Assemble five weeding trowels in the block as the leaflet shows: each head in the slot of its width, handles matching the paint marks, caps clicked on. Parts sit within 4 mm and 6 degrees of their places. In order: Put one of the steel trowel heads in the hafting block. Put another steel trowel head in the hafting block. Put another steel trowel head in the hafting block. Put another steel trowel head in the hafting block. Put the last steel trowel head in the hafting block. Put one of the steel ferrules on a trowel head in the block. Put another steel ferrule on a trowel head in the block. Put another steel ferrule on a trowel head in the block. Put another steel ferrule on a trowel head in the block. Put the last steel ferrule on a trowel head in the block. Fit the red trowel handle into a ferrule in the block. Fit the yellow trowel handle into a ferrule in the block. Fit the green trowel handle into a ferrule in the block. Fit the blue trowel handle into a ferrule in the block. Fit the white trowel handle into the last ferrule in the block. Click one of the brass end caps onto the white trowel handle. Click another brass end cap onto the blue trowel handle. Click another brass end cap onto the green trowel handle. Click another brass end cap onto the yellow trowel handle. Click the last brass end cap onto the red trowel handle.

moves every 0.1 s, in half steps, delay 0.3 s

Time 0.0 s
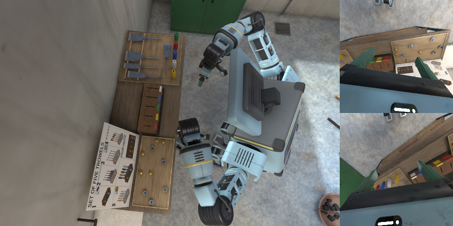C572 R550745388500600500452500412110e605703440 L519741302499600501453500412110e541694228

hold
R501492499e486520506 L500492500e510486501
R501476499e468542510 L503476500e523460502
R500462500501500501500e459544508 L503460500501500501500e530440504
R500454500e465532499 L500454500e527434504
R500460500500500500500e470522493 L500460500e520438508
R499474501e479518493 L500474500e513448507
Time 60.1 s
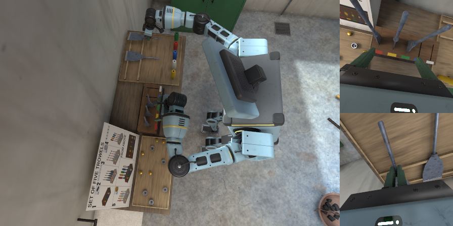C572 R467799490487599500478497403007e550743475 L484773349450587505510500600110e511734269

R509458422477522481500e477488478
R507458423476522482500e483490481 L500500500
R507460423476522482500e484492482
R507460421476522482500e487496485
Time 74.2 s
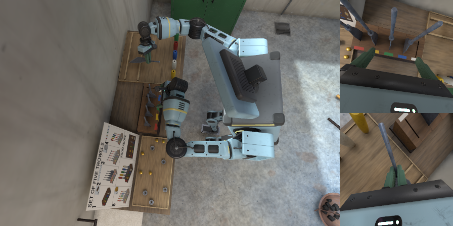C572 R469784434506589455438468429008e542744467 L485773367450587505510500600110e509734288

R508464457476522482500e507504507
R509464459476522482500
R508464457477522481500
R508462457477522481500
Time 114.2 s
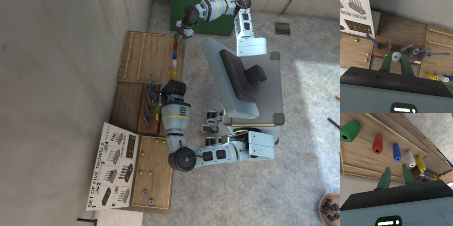C572 R516776465467591474563500422033e608734498 L480748356450587505510500600025e513710277

L492500511
L496498504
L500500503
L500500503
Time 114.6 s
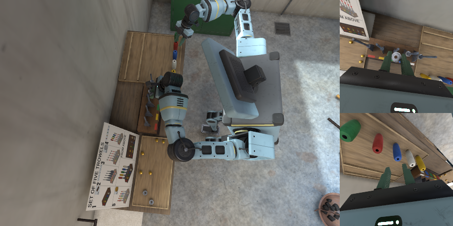C572 R516776465467591474563500422033e608734498 L477748362450587505510500600025e513710283

hold
hold
hold
hold
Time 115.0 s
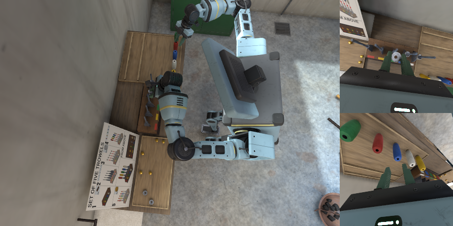C572 R516776465467591474563500422033e608734498 L477748362450586505510500600025e513710284

L486502500
L473504502
L473508505
L480508503
L489504500
hold
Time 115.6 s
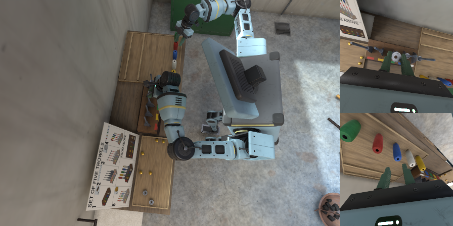C572 R516776465467591474563500422033e608734498 L474748363450587505510500600025e512711285

hold
L500504500
L500510503
L500512503
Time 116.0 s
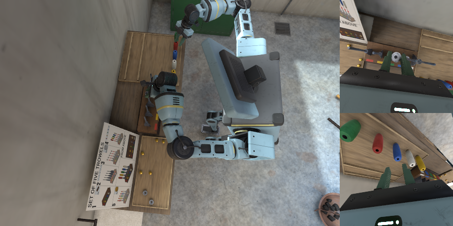C572 R516776465467591474563500422033e608734498 L471749363450586505510500599025e512712285

L500512500
hold
hold
hold
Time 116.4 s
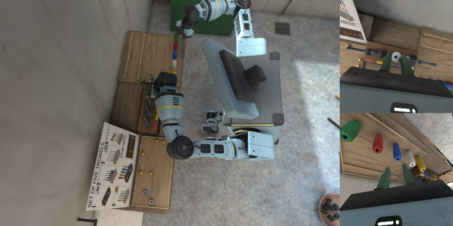C572 R516776465467591474563500422033e608734498 L471751363450586505510500599025e512712286

L500530500
L501560499
L501580499
L501580501
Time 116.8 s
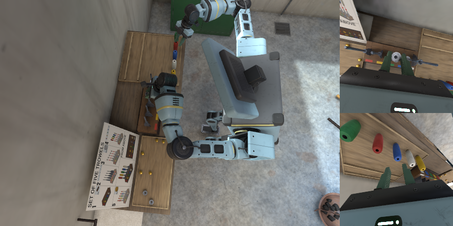C572 R516776465467591474563500422033e608734498 L471752363450586505510500600025e512713285

L501568501
L501552501
L501540499
L501532499
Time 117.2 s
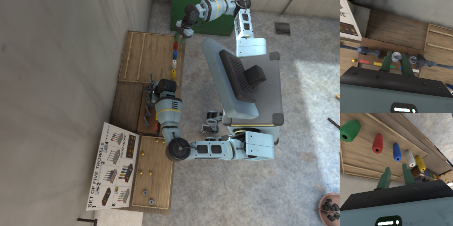C572 R516776465467591474563500422033e608734498 L471771363450586505510500600025e510723285

L500518500
hold
hold
hold
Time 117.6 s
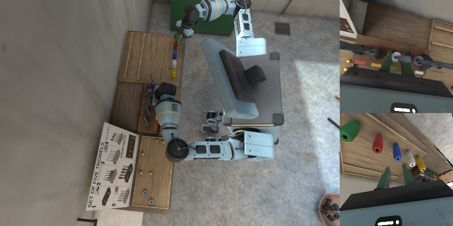C572 R516776465467591474563500422033e608734498 L471778363450586505510500600025e509727284

L500500500500500500517
hold
hold
hold
hold
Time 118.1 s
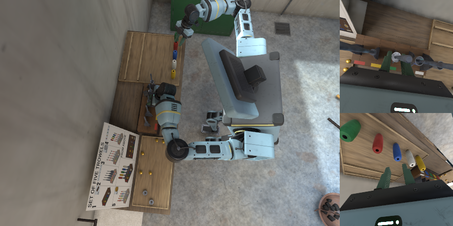C572 R516776465467591474563500422033e608734498 L471778363450586505510500600031e509727285

hold
L527488498500500500503e503484494
L551480488
L549484458
L533500429
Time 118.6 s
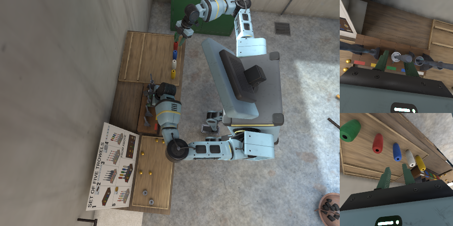C572 R516776465467591474563500422033e608734498 L472777363450586505510500600042e509727285

L510510409
L493518401
L487522398e529508403
L487522398
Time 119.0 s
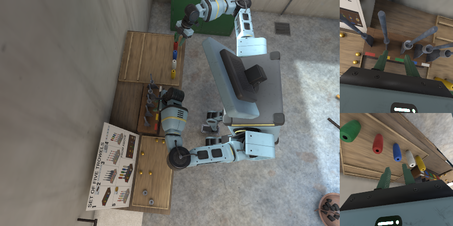C572 R516776465467591473563500422033e608733498 L481775352449586505510500599045e511724275

L487520401
L488522400
L487522398
L486522400e557510421
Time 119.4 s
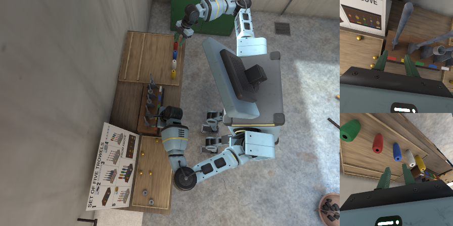C572 R516776465467591473563500422033e608733498 L478780330450586505510500599045e517726254

L487522401e558508431
L487522401e562510432
L487522398
L485522397
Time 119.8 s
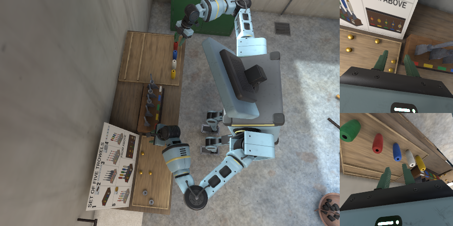C572 R516776465467591474563500422033e608733498 L475785308450586505510500599045e528730235

L486520400
L486522400
L487522398e557504466
L487522398e550500474
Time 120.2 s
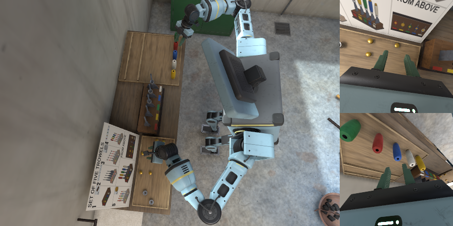C572 R516775465467591474563500422033e608734498 L473790285450586505510500599045e542733222

L486520400
L488522400
L487520398
L487522401
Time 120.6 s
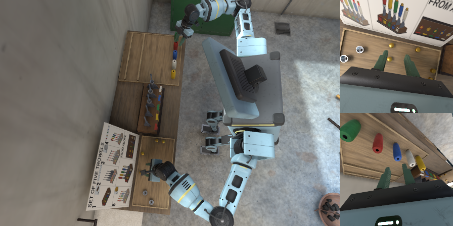C572 R516776465467591474563500422033e608733498 L470794263450587505510500599045e555734214

L489526414
L490532429
L494534458
L498536484
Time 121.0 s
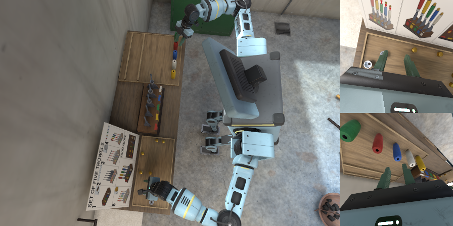C572 R516776465467591474563500422033e608734498 L467799241450587506510499599045e563736211

L501528499
L500516500
L500508500
hold
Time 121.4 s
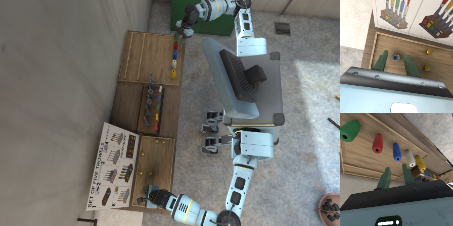C572 R516776465467591474563500422033e608734498 L466807234450587506510499599045e564738210

hold
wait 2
L501508501
L503518503
L503524503
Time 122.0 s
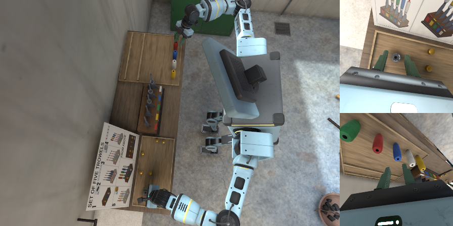C572 R516776465467591474563500422033e608733498 L466808234450587505510500599045e564738211

L500520500
L500512500
hold
hold
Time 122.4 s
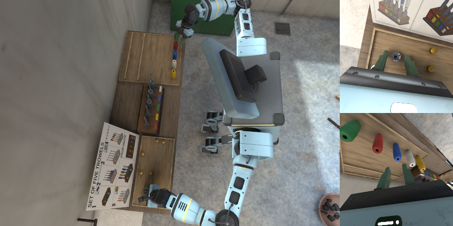C572 R516776465467591474563500422033e608734498 L466812234450587505510500600045e563738211

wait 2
L500500500500500500460
L500500500500500500460
L500500500500500500460
L500500500500500500471
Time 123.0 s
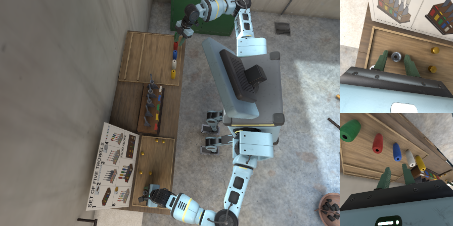C572 R516776465467591474563500422033e608734498 L466813234450587505510500599045e563739211

hold
hold
hold
hold
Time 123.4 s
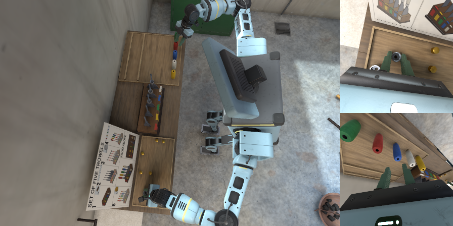C572 R516776465467591474563500422033e608734498 L466813234450587505510500599025e563739211

L499472501
L499442507
L505432532
L508436561
L508442580e485484505
L509448589
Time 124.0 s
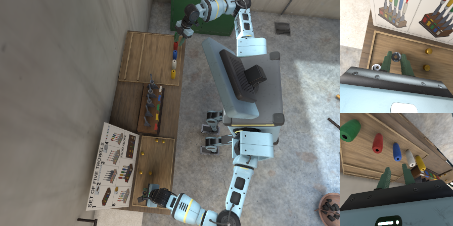C572 R516776465467591474563500422033e608733498 L467803237450586506510499599025e565737210

L510452593
L513454593
L512452592
L510452590
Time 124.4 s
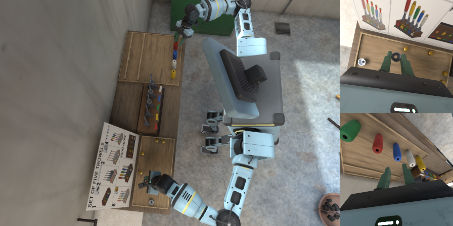C572 R516776465467591474563500422033e608733498 L469793254450586505510500600025e562735211

L510454590e448476528
Re503500500 L512452592
L512450592e444478538
Re503494500 L510450593e440478545
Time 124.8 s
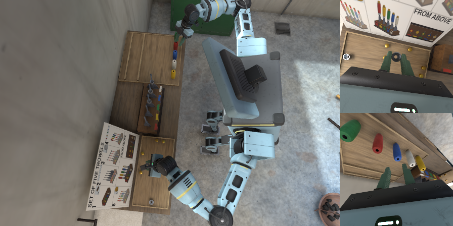C572 R516776465467591474563500422033e608733498 L471782274450586505510500600025e553733215

L512460592
L509448592
L513458590
L512452592e447462566
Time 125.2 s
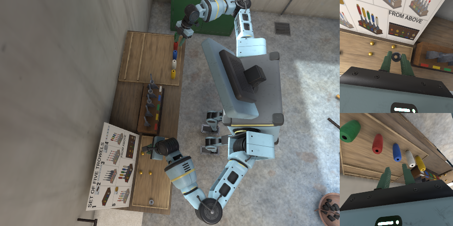C572 R516775465467591474563500422033e608734498 L473771294450586505510500600025e541727223

L510452590e453458572
L510450590
L512452592
L510454590
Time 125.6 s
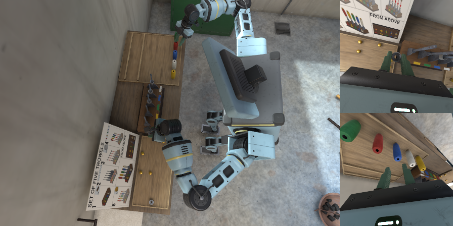C572 R516776465468591474563500422033e608733498 L476761314450586505510500600025e529720237

L506460583
L500468575e481468571
L491484555e485482558
L485494538e489494540
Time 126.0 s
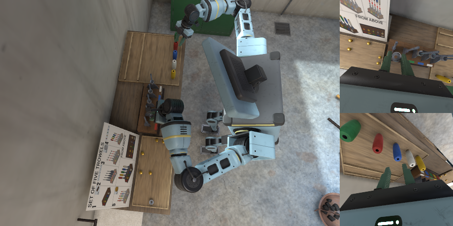C572 R516776465468591474563500422033e608733498 L478751334450587505510500600025e520712254

L486502523
L492500511
L496500504
L497500503
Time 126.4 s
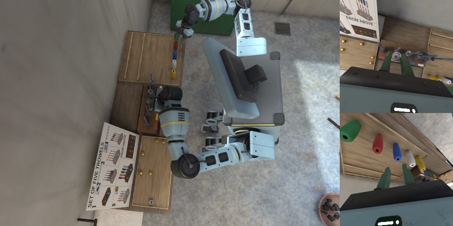C572 R516776465468591474563500422033e608733498 L476747345450587505510500600025e516708267

hold
hold
hold
hold
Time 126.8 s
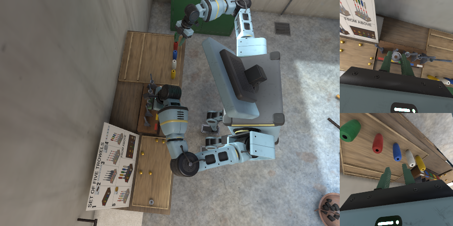C572 R516776465467591474563500422033e608733498 L475748346450586505510500600025e516708268

hold
L487502502
L475504503
L475506503
L482506502
L490506502
L497502500
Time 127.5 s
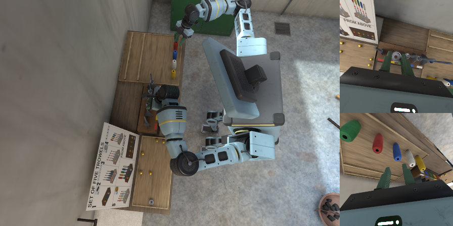C572 R516776465467591474563500422033e608733498 L472748347450587505510500600025e515709269

hold
hold
L500504500
L500510500
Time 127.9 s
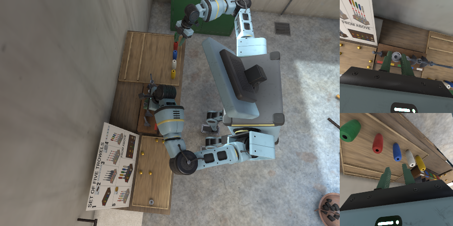C572 R516776465467591474563500422033e608733498 L470749347450586505510500600025e515710270

L500514500
L500512500
hold
hold
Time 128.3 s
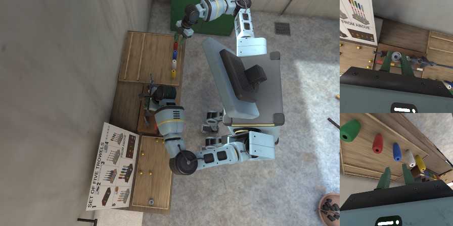C572 R516776465467591474563500422033e608733498 L470750347450586505510500599025e515710270

hold
L500530500
L500560500
L500580500
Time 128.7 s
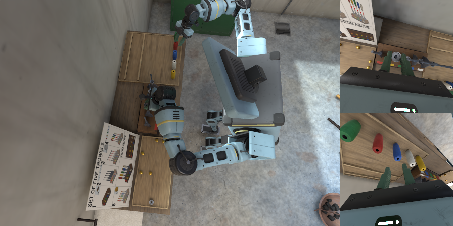C572 R516776465467591474563500422033e608733498 L470752347450586505510500599025e514711270

L500580500
L501570499e494528500
L501552501
L501540501
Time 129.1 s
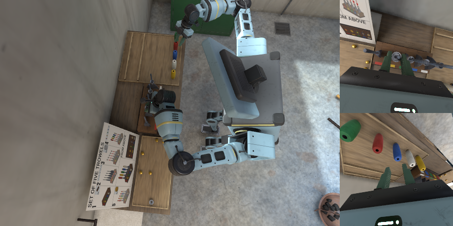C572 R516776465467591474563500422033e608733498 L469765347450586505510500600025e513716269

L500532500
L501518499
hold
hold
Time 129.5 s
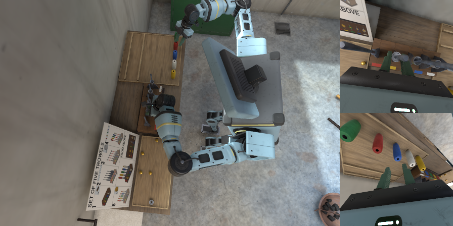C572 R516776465467591474563500422033e608734498 L470776347450586505510500600025e512722269

hold
L499498501500500500517
hold
L500500500
hold
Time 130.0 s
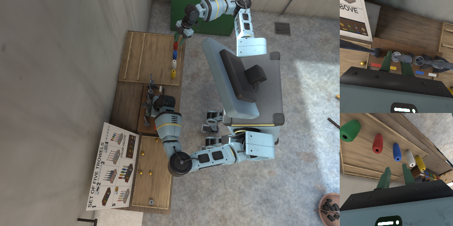C572 R516776465467591474563500422033e608733498 L470778347450586505510500600025e512723269

hold
hold
hold
L528488497500500500503
L554478488
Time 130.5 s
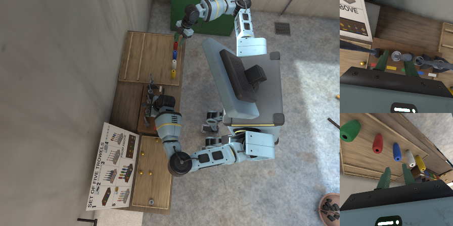C572 R516776465467591474563500422033e608734498 L470778347450586505510500600042e512723269

L552484455
L537500422
L515514404e537502407
L501522395
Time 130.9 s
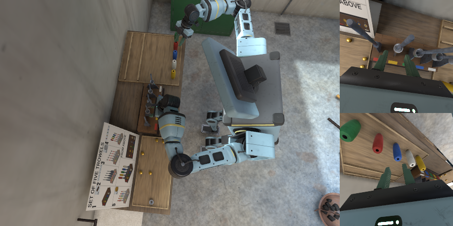C572 R516776465467591473563500422033e608733498 L477775345450586505510500599045e513722267

L495522393499500499500
L495522393
L494522394
L494524394e571516418
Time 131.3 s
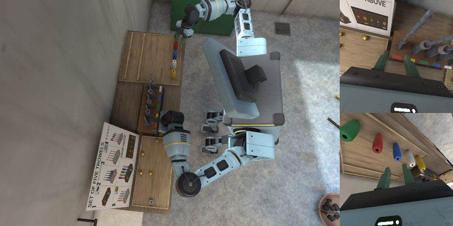C572 R516776465467591473563500422033e608733498 L480778324450586505510500599045e520723248

L494522394e575514425
L494522394e577516435
L495522393
L494522394
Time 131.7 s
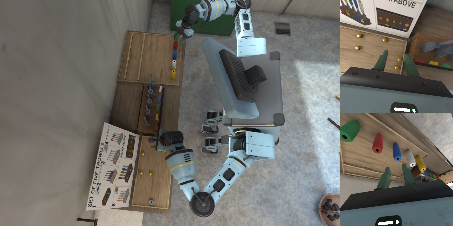C572 R516776465467591473563500422033e608734498 L479783300450587505510500599045e534728229

L494524394
L494522394
L495522393
L495522393
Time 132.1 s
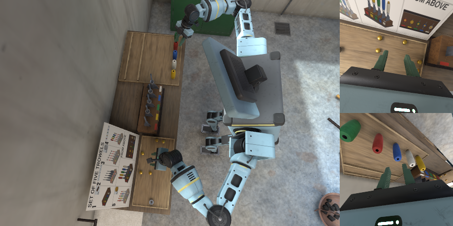C572 R516776465467591474563500422033e608733498 L478788277450587505510500599045e551732216

L494522394
L494522394
L494522394
L494522397
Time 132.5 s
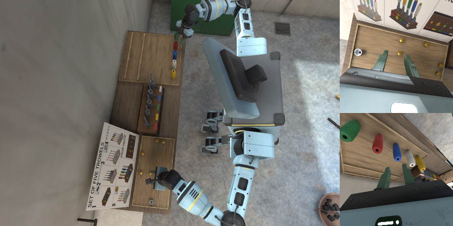C572 R516776465467591474563500422033e608733498 L477793250451587505510500599045e569735209

L496526407
L496530421
L498536453
L500538483
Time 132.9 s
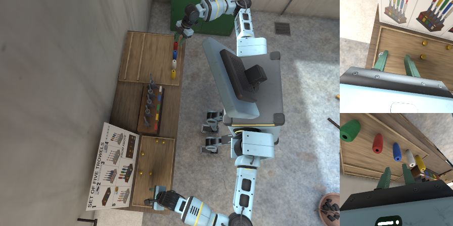C572 R516776465467591474563500422033e608733498 L476798230450587505510500599045e575735207

L501528496
L501516499
L500508500
hold
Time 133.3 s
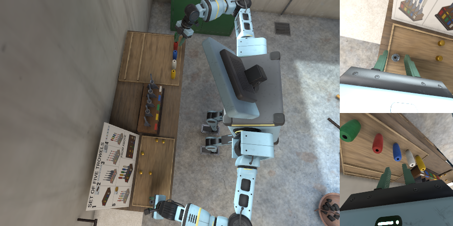C572 R516776465467591474563500422033e608733498 L475805221451587505510500599045e575736207

hold
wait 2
L503510503
L504520504
L504524504
